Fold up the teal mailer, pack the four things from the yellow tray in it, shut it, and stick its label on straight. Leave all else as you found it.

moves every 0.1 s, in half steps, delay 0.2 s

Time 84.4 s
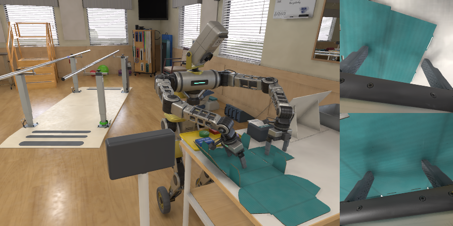C520 R581646482538591515463500593099e503587517 L636647504496600498592504538110e648576575

L480504490
L486494493499500504500
L484482493496500509500
L482466491494500511500
L480458490495500513500
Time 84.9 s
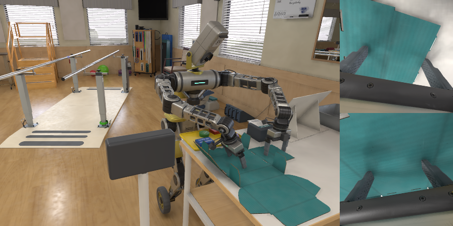C520 R581646482538591515463500593099e503587517 L635646504497600499592503538110e646576574

L471454488495502515500e503480505
L464452485495502515500e498476498
L455456480495502513500e493480495
L453464481496502511500e490488492
L473478489
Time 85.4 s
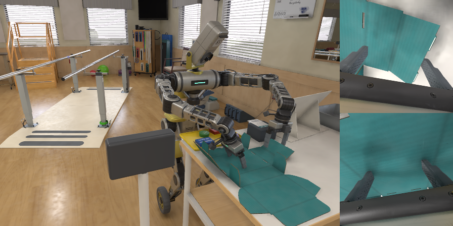C520 R581646482538591515463500593099e503587517 L632634502489599495592512538110e648571575

L506490501500500502500
L537510513503500493500
L555522520505500487500
L542520516506500489500
hold
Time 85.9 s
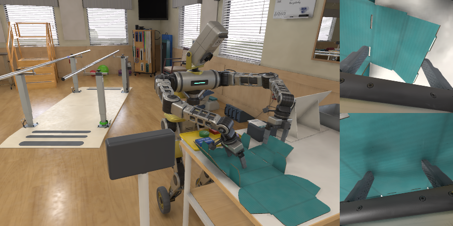C520 R581646482538591515463500593099e503587517 L632631502490599496592511537110e647569575

hold
hold
L504528499
L504554499498500502500
L504562499
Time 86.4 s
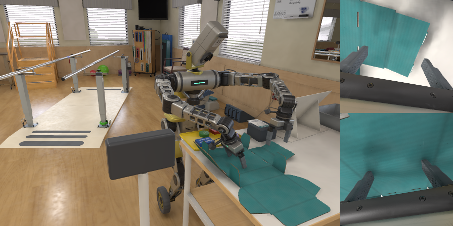C520 R581646482538591515463500593099e503587517 L636633504494600497592507537110e648570576

L500552498499500504500
L491528494498500509500
L484502491495500513500
L482480489491500518500e508494511
L482472491492500522500
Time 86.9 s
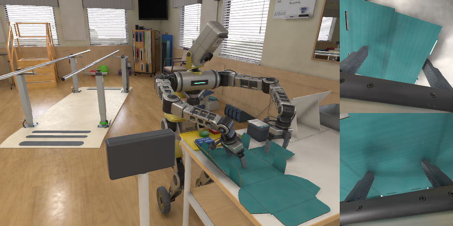C520 R581646482538591515463500593099e503587517 L635645504489599496592512537110e649576576

L480466490491500524500
L473464487489500527500
L458464482488500529500
L449464478488500529496
L446458476491502524500
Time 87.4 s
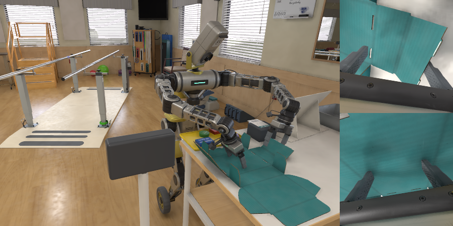C520 R581646482538591515463500593099e503587517 L630636502469594487587534536110e652576580

L449448478494502520477
L447446478495500515500
L440452473495500513478e484484483
L431470471498500511500e474486473
L426488468499500506489e467492466
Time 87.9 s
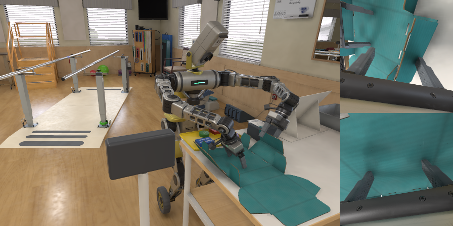C520 R581646482538591515463500593099e503587517 L616623496453586480580551532070e651575579

L426508468
L433514471500500500497
L460494482503500495500
L487462495504500489500
L502444502505500485500
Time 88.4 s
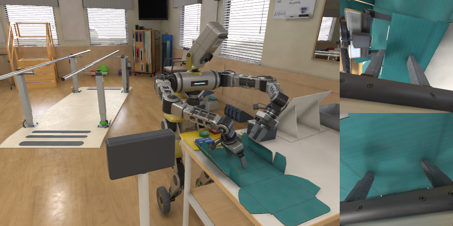C520 R581646482538591515463500593099e503587517 L598621489450584480578553532047e643574571

L503448504505502485500
L504456507502514487500
L505466515498526490497
L506476521496534491500e498478500
L507484523496536489500
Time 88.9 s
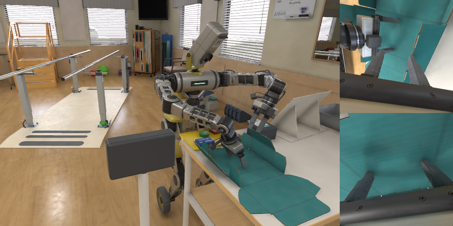C520 R581646482538591515463500593099e503587517 L598608490460591485586542527047e638565568

L508494527496534489500
L506504531496534491500
L507510533498534490500
L509512535498534490500
L507512535496536489500
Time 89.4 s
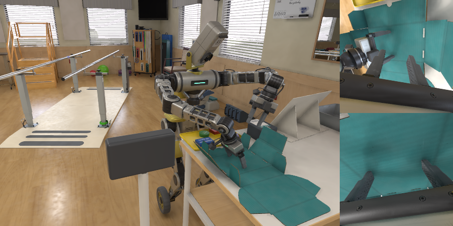C520 R581646482538591515463500593099e503587517 L599605498466594493594534497044e639562570

L509512535496536489500
L507512535496534491500e518494517
L509512535496534491500
R503518504 L509514533496534491500
R503510504 L506516529498534490500
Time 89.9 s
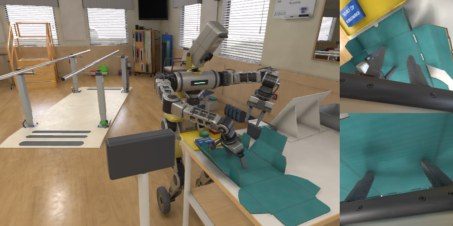C520 R581646482538591515463500593099e503587517 L601607508474597499591524465044e644562574

R503502504 L506520527498534488500
R505492503 L505520525496534489509
R509486502 L503522524496534491500
R513482504500500498500 L500526522496534491509
R520490506 L502530518496534489500e505502505
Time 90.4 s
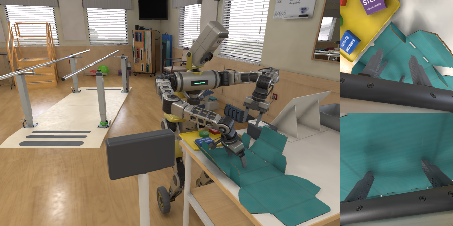C520 R582645483538591515463500593099e503586517 L603612516484599502577514438053e647562577

R526494507 L501532516496534489508e503498504
R530498508502500498500 L501534514496534491500
R530498508 L498536513496534491509
R530500508 L498538511496536491500
R526498507 L498534509496532491500
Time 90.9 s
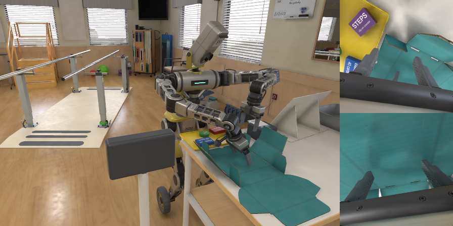C520 R588642485539591516463500593099e507585518 L603620521494600502554505416079e649563578

R517500505 L499522506499520494500
hold
hold
L500500500
hold
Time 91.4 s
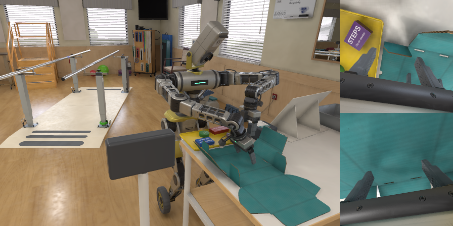C520 R592642486539590516463500593099e513586519 L602626522500600501537501407079e649566577

hold
R498500502 L500500502
R498498502
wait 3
R502512502 L500518500
R502524502 L500536500
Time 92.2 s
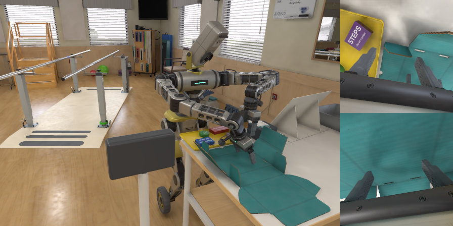C520 R592642486540590516463500593099e512585519 L602626522500600501538501407079e649566577

R502528502 L500548500
R500522500 L500546498
R500520500 L500546498
R500528500 L501544496
R500530500 L506526491
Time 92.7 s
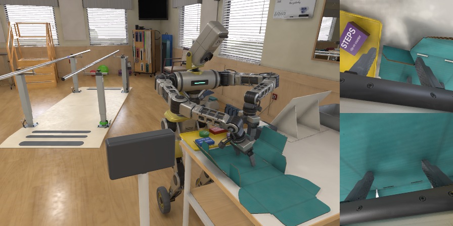C520 R592645486540590516463500593099e513588520 L602634522500600501538501407079e649570577

L507504484e495496495
L507490482
L507484484
L507480484
L508476478
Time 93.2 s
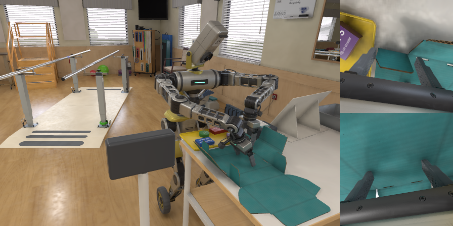C520 R592645486540590516463500593099e513588520 L603639520500600500538500407079e648572575

L509474472498500498500
L512474469498500498497
L515474462
R501530504498498502503 L516476456498500500489
R501530504498498502503 L516482450
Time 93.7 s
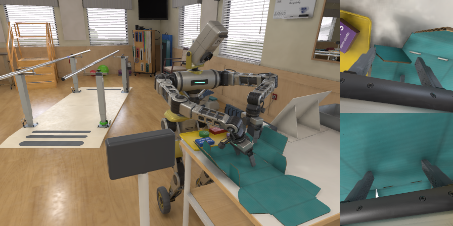C520 R592645486541590516463500593098e513588520 L605632516500600501537501407080e646570574

L520490445498500498489
L519500443
L520510445498500498497
L519518451
L516522458
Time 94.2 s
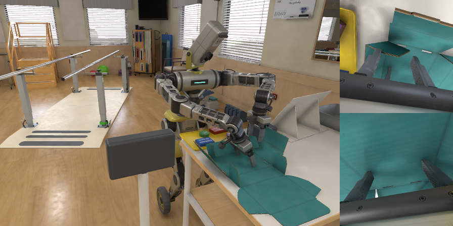C520 R593645486541590516463500593100e513588520 L608627504499600501537502407061e640569568

L512524467
R499524506 L510522478
R496494511497498507500 L505518487
R491458516496498511469e485458489
R486418523494500511500e473438485 L502512500498500498500e502494502
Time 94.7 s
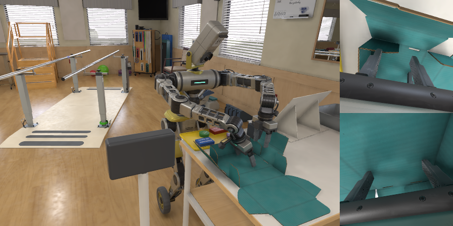C520 R593645486541590516463500593100e513588520 L611630495500600501537501407058e633572564

R478404533495500513460e463434487 Le505496503
R470422553495500513465e457442488
R464452566495500515480e452452493
R469508559496500511500
R478558541498500509490
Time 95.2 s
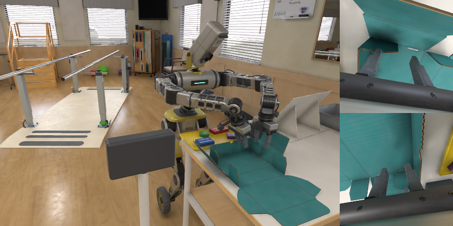C520 R588628494530595512463500593034e505574517 L612630495500600501537501407058e632571563

R490576520
R498572509502498502491
R502558500
R502548500500500500494
R500534500
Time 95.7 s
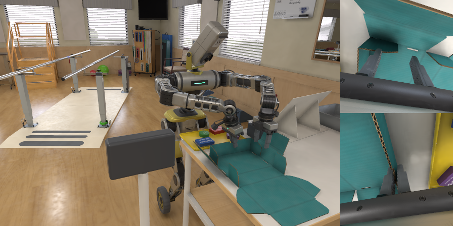C520 R583638504524597510463500593006e500577516 L612630495500600501537501407058e632571563

R498540502e506512501
R498542502
hold
L504514497
hold
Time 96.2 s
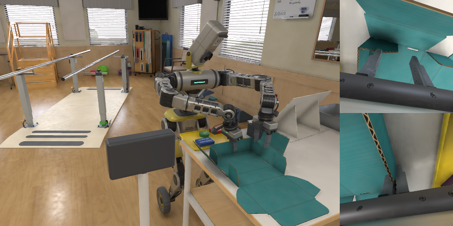C520 R583643504525596508464501593003e500579516 L611630495500600500537500407058e632571563

R498534500 L504508497
R498520500 L503488495
R498508500 L504468489498500500505
R492506512 L506470478494500499500
R485504526500496502500 L507488472491500496511
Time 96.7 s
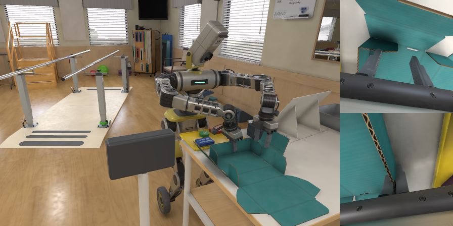C520 R583643504525596509464501593003e500579516 L612628495500600500537500407058e632571563

R480504535502496502500 L510500467489500494500
R480504535 L511504465489502494505
R482504534 L511506465489502496500
R480504535502498502500 L510504467489500496505
R480504535e485494499 L510502467489500496500
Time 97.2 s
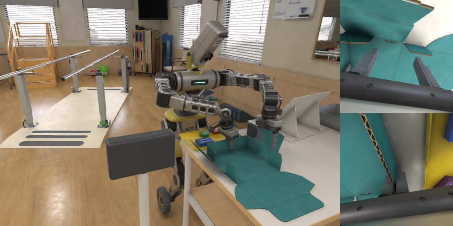C520 R579643510525596509462502593003e496578516 L614625487503600492536491407074e629569562

R482506532e484492499 L510502469489500496500
R488516521 L506504480493500497500
R494526509 L502502491
R497528505
hold
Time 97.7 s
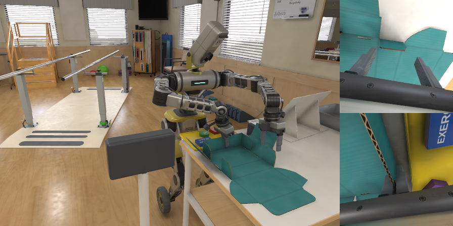C520 R576643516525597508461503592003e491577515 L616626480506599484536483408079e625571560

hold
hold
hold
L502502498
L501504496
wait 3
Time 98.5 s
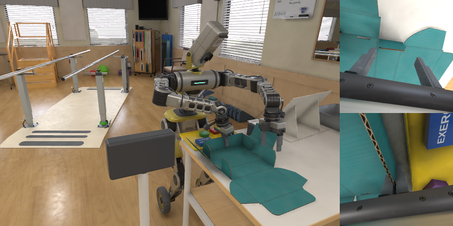C520 R576643516525596508461503592003e491577515 L616626480506598484536483408079e625571559

L506528501500498500500
L513556502502496500500
Re502514498 L511570502504496501500e498528498
L502564502
L495538507
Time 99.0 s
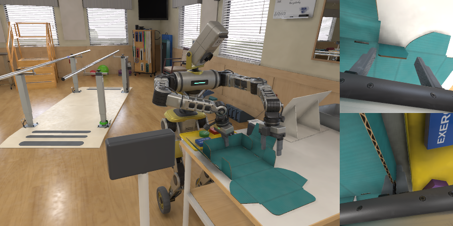C520 R576643516525596508461503592003e491577515 L618633480507599485538483409079e625574560

L495512513
L495492515
L496486513502500502500
L494482511505500503500
L493480514507500503500
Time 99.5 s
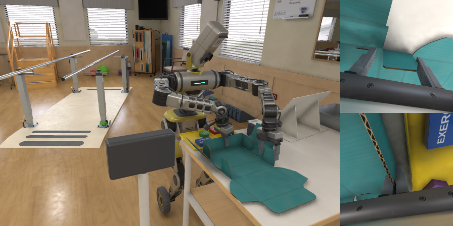C520 R576643516525596508461503592003e491577515 L617639483506599485538484409080e628576561

L490480520509500502500
L488480523509500504500
L485478527511500504500
L482480534513500505491
L478482541515502505500
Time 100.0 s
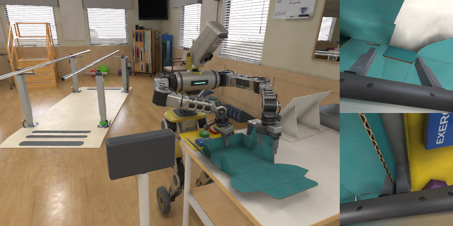C520 R576643516525596508461502592003e491577515 L615632487504599490539489409081e630573562

L477488546516500507486
L477498548513500505500e522488516
L477508549509500504496
L479518547
L482524540
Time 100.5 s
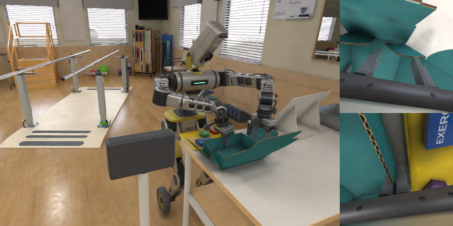C520 R576643516525596508461502592003e491577515 L610627497501600498539497408059e635569565

L486524531
L489524525
L493524516
L496524509
hold
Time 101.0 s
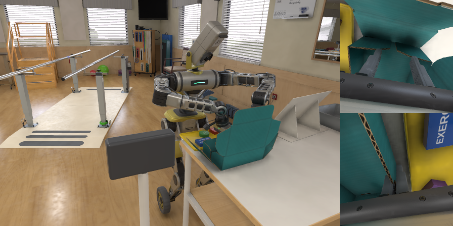C520 R576643516525596508461502592003e491577515 L606630506501600498539498408058e641569569

hold
R498518502504500501510
R498504500504500501513
R496472501
R499428494
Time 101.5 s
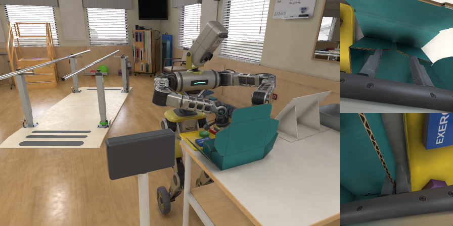C520 R575643517524597509461501592016e491577515 L606630506500600498539498408057e641569569

R494406491
R487406488502504502500 L499522504
R478430480506516501500e478462504
R472460471510530500503
R467476466512536500500
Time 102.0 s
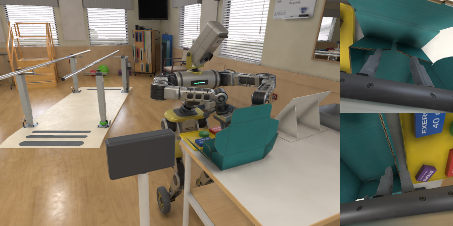C520 R573624515525596510463500593016e489570516 L606630506500600499539499408057e641569569

R462480463513536502500
R462480463511536502500
R462482463511536502500
R462482463512538500500
R460482463512538500500
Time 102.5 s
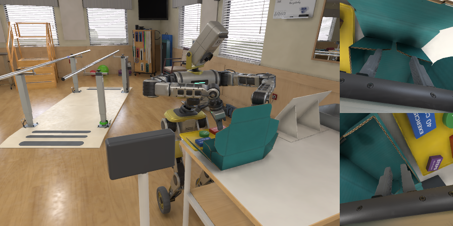C520 R564617506528595511495490599019e479566517 L606630506500600499539499408057e641569569

R460480463511536502500
R462482463511536502500e473486509
R462484463513536502500
R460486463512536500500
R458488464510536500500
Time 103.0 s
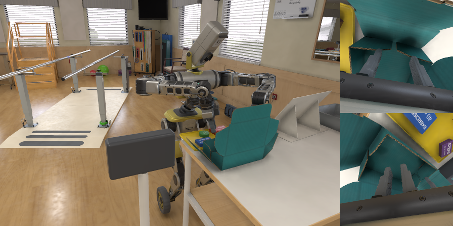C520 R553612497531594511529479594019e471565519 L606630506500600499539499408057e641569569

R456492466511536502497
R456494466513536502500
R454496466513536502500
R452498467512536500500
R453500469510536500500
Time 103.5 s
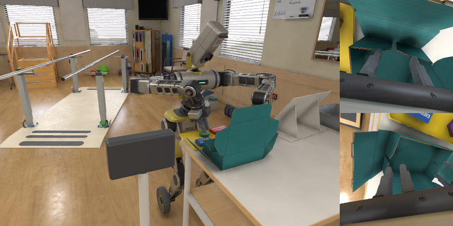C520 R541609487535593511558470576016e464564521 L606630506500600499539499408057e641569569

R453502469511538502500e478496511
R453502469513538502496e480496510
R454500466512536500500e482500510
R455502468510534500500
R472502481506522501500
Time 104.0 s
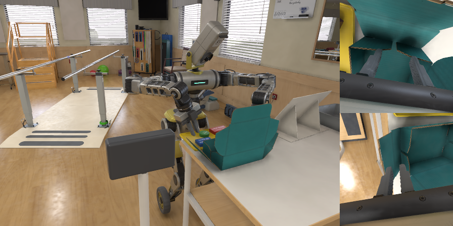C520 R528608479538592508579463548012e457565524 L606630506500600499539499408057e641569569

hold
hold
hold
hold
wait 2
R502502498
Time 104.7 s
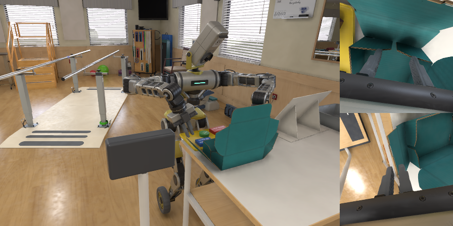C520 R523608476538592507585462537012e454565526 L606630506500600499539499408057e641569569

R504502497
hold
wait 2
R485540489500498500496
R476576482500498500518
R496580493505500493500
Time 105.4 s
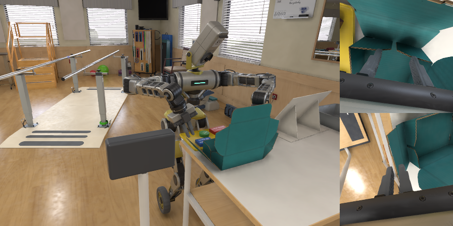C520 R524609476538592507585462537012e455565525 L606630506500600499539499408057e641569569

R531556510507500484540
R555528521509500476540e502520498
R567508527514500469540
R571502530516500466540
R571508530514500469529
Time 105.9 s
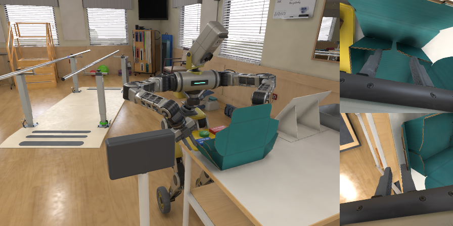C520 R529624477550586512579449535035e454573525 L606630506500600499539499408057e641569570

R580514533510500478500
R584520534506500489491e528512486
R567522529497500507500
R542522518490500520494
R527522511483502528500
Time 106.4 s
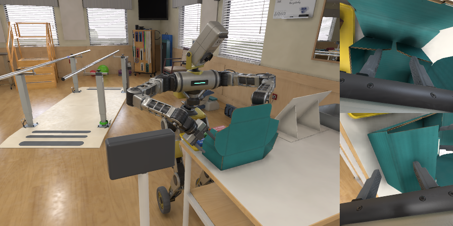C520 R549627486566573519567432529066e458579523 L606630506500600499539499408057e641569569

R515526505480504531494
R507526496475506529500
R502524491473506530494
R502522487473506528500
R503524483473506528495
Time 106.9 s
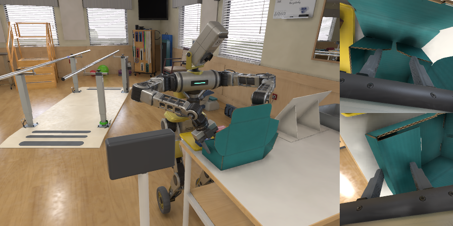C520 R554632488546589503582456536049e465573520 L606630506500600499539499408057e641569569

R502526481473504528500e545472491
R502532481475504526497e545474493
R502534479476502523500
R502536479478502521496
R501534484485502517500
